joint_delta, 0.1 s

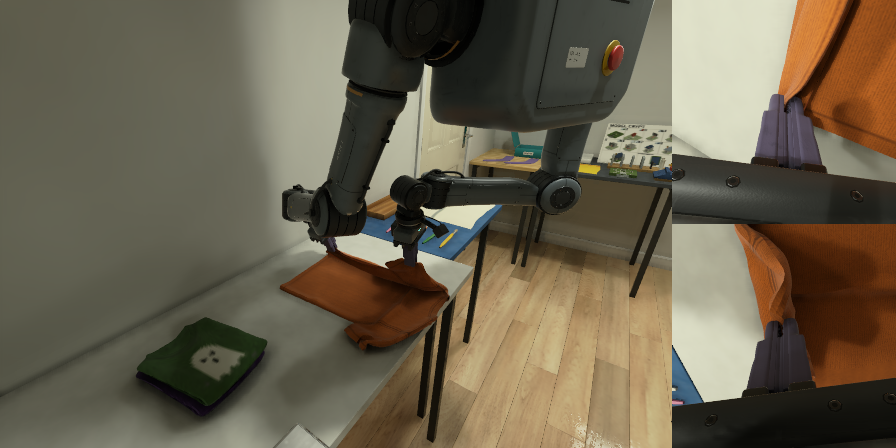R joints -2 7 -57 105 -30 -106 62, 220 14 947, 9 -19 -98, -40 89 -21, 3. L joints 16 5 -9 66 -54 -53 84, 512 96 885, 17 -40 -90, -36 83 -43, 4. Torso joints 715. Base. Camera -352 574 1393, 80 -46 -40, -51 -86 -3

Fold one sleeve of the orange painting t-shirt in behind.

R523489464458505512530497 L497503504493501516491502 B500500500
